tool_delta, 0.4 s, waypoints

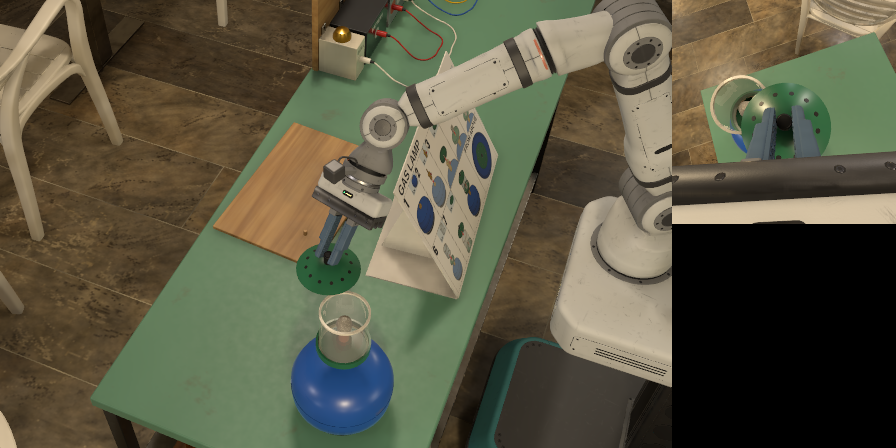R 4 1071 842, -37 79 -48, -80 0 60, 15. Base. Camera 1414, 1 76 64, 100 -1 0

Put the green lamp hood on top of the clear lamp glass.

R510477508500500500493 B500500500
